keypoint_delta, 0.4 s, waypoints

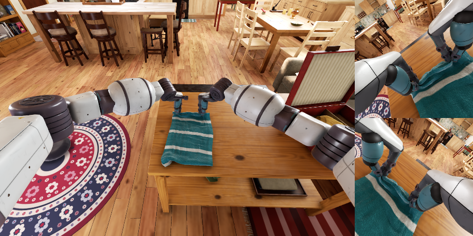R 151 626 679, -4 100 -7, -19 6 98, 0, tips 22 49 154, 31 63 155, 7 62 154. L 3 628 694, 5 100 -3, -22 -2 -97, 0, tips 22 -45 154, 31 -62 155, 7 -62 154. Base. Head 0 45. Camera 1449, 0 71 71, 100 0 0

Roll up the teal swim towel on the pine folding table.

R502482496499500504496499513t505537482i496474488m500489494 L501477496499499500499500500t504463484i497525488m500510494 B500500500
